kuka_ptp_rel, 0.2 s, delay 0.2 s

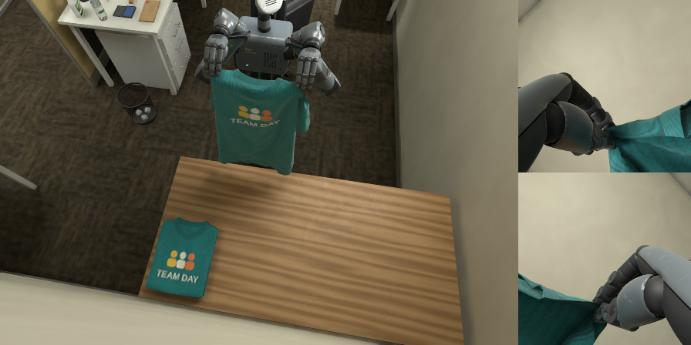R joints 94 22 -16 86 4 -87 32, 627 -72 745, 82 -1 -57, 57 0 82, 0, tips 14 41 124, 24 52 125, 6 56 127, -13 48 121. L joints 85 48 -14 95 27 -80 32, 631 218 742, 83 -1 -56, -56 1 -83, 0, tips 16 -41 125, 24 -55 126, 6 -52 127, -13 -48 121. Torso joints 582. Base. Camera 1339 201 1557, -41 -7 -91, -17 99 0

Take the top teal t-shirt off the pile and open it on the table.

R: GRIP(0.5)
